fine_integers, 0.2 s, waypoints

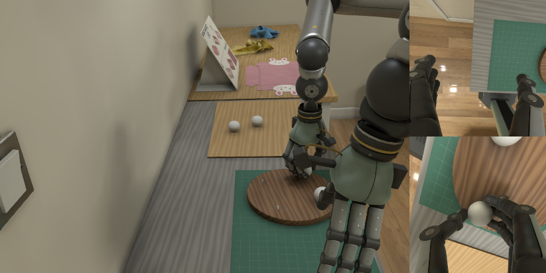R 456 -111 48, 1 0 -100, 83 56 1, 36, tips 0 -24 144, 23 18 145, 0 30 147, -23 21 146. L 484 346 220, 26 -1 -97, 0 -100 1, 126, tips 0 76 145, 23 -74 147, 0 -74 147, -23 -74 147. Base. Camera 599 802 617, 12 -88 -45, -99 -10 -7
45586,-11143,4796,14692,27659,106,3581,0,-2352,14394,2303,1789,14496,0,2999,14711,-2303,2076,14568,48405,34588,21981,31032,-38,4083,12610,0,7573,14487,2303,-7403,14656,0,-7403,14656,-2303,-7403,14656,0,0,0

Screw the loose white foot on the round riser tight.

45594,-11038,4725,20855,23383,173,2055,0,-1409,14096,2303,1710,14500,0,1332,14312,-2303,1678,14465,48499,34569,22107,31051,-44,4111,12610,0,7573,14487,2303,-7403,14656,0,-7403,14656,-2303,-7403,14656,-14,-10,1
